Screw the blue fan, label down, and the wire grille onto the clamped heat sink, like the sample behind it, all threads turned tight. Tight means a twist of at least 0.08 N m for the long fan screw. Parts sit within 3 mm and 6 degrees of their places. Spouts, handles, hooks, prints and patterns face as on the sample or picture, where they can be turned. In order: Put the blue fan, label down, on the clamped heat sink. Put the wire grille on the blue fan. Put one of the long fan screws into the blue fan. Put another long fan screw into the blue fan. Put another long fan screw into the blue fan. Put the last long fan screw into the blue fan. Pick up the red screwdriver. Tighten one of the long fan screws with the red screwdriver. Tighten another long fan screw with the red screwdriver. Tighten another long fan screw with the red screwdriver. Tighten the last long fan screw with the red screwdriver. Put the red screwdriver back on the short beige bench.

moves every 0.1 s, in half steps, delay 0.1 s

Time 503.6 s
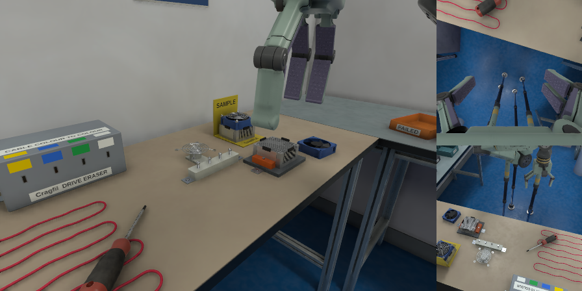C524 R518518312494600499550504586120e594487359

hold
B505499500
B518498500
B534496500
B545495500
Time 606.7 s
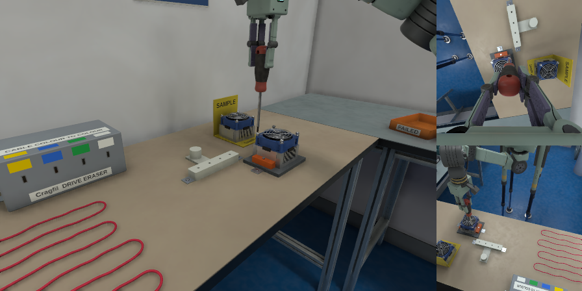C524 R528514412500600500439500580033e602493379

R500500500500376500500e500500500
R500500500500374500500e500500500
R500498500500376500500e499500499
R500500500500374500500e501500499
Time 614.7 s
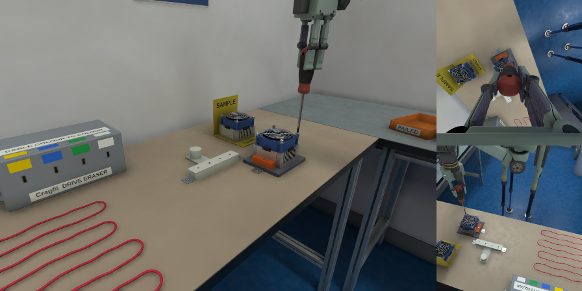C524 R555514412500600500531500405033e627484366

R500496500500502500500
R500490500500494500500
R500490500500452500500
R500494500500404500500
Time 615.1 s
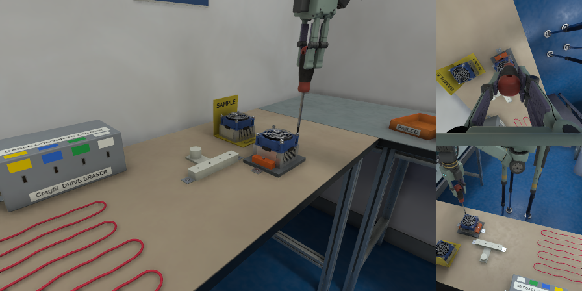C524 R555513412500600500535500406033e626484366

R500500500500380500500
R500500500500376500500
R500500500500376500500
R500500500500376500500e495522514
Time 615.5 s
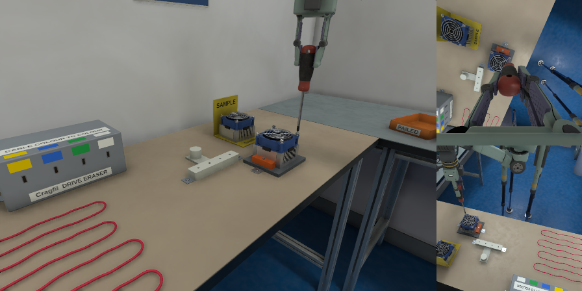C524 R555513412500600500593500463033e626490370

R500500500500374500500e497510506
R500498500500374500500e500502500
R500498500500372500500e500500500
R500500500500374500500e500498500
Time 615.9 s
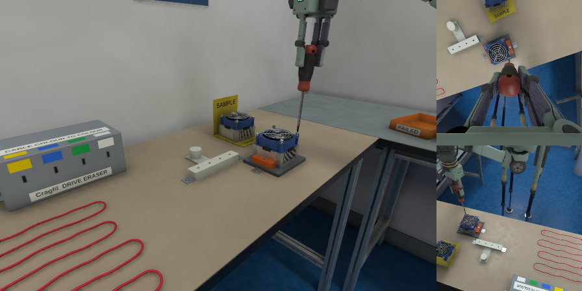C524 R555513412500600500587500550033e625493372

R500500500500374500500e500500500
R500500500500376500500e500500500
R500498500500376500500e500500500
R500500500500374500500e500500500
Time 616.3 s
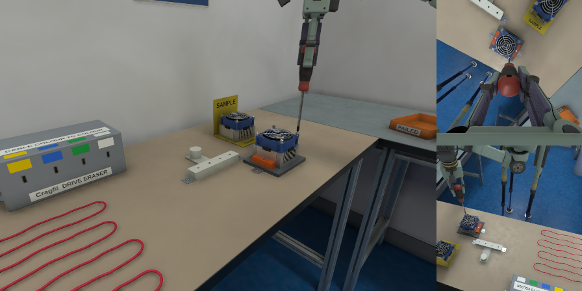C524 R555513412500600500504500600033e625493372

R500500500500376500500e500500500
R500500500500376500500e500496497
R500498500500374500500e500496497
R500498500500374500500e500500500
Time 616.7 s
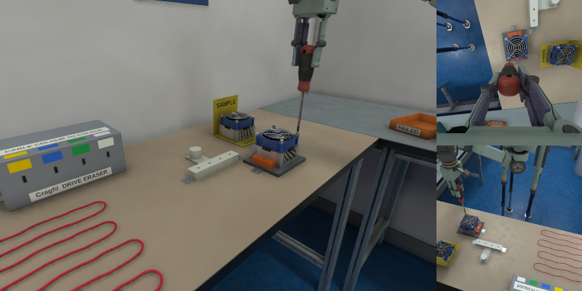C524 R555513412500600500433500574033e625493372

R500500500500374500500e500502500
R499500499500372500500e500500500
R500500500500374500500e500500500
R500500500500380500500e500500500
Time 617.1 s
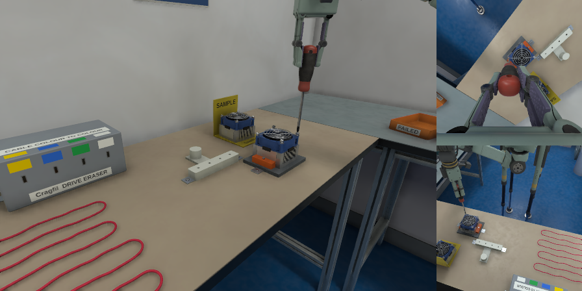C524 R555513412500600500400500494033e625493372

R500508500500422500500
R500512500500478500500
R500510500500544500500
R500506500500594500500e509474481
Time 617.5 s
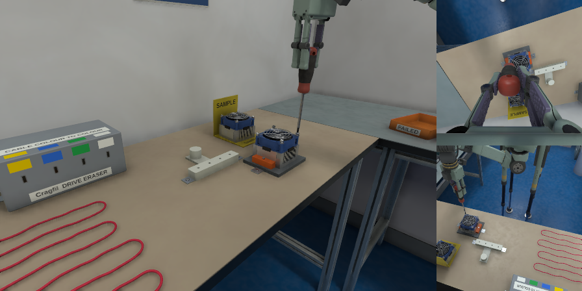C524 R555514412500600500411500455033e625494373

R500504500500622500500
R500504500500626500500
R500504500500626500500e505474483
R500504500500628500500e504484490
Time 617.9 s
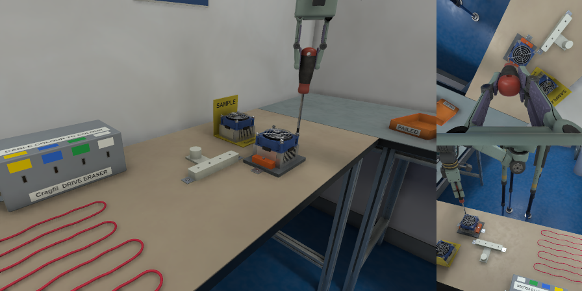C524 R555514412500600500407500536033e626488369

R500504500500628500500e501500499
R500504500500626500500e501500499
R500504500500626500500e501504501
R500504500500628500500e503500500
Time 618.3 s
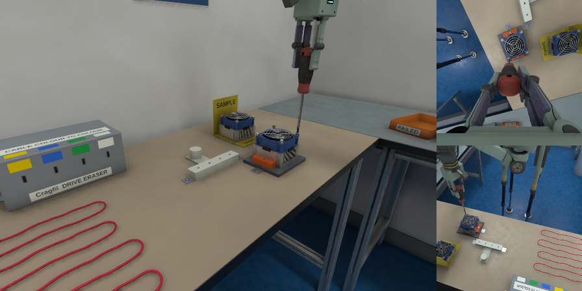C524 R555514412500600500470500595033e627486367

R500504500500626500500e500502500
R499504501499628501500e500496497
R500504500500626500500e501498499
R500504500500626500500e501502501
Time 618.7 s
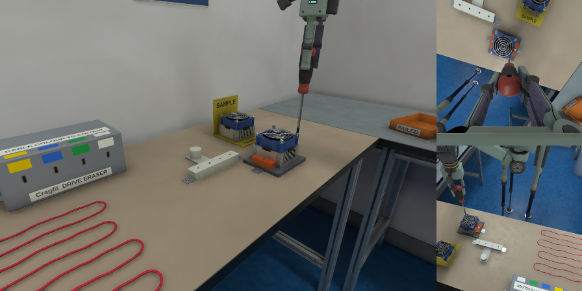C524 R555514412500600500556500583033e627485367

R500504500500626500500e501504501
R499504501499628501500e500506503
R499504501500626500500e500498497
R500504500500628500500e500500500
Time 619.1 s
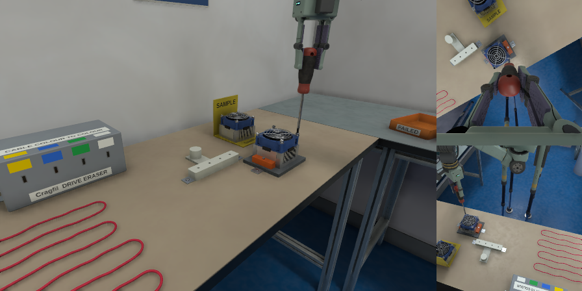C524 R555514412500600500600500509033e627485367

R500504500500628500500e503502500
R500504500500628500500e503500500
R500504500500626500500e500504503
R500504500500618500500e500500500
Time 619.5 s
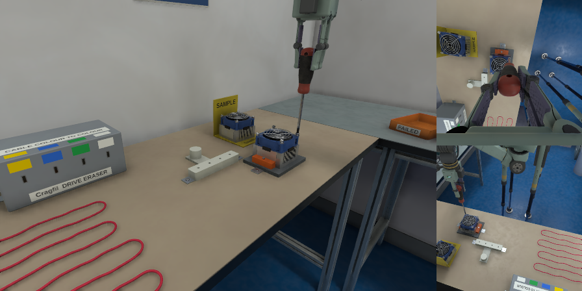C524 R555514411500600500569500428033e627485367

R500504500500576500500
R500504500500532500500
hold
hold
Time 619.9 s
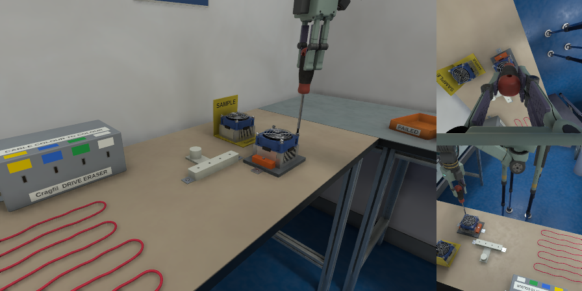C524 R555515411500600501531500405033e627484366

R499496501500502500500
R499490501500494500500
R500490500500452500500
R501494499500404500500
R500500500500378500500
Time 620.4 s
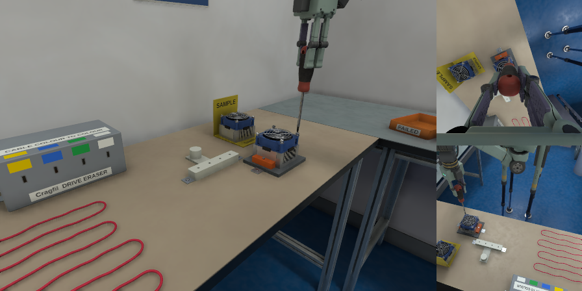C524 R555513412500600500541500409033e626485367

R500500503500376500500
R500500500500372500500e495522514
R500500500500374500500e497512509
R500498500500376500500
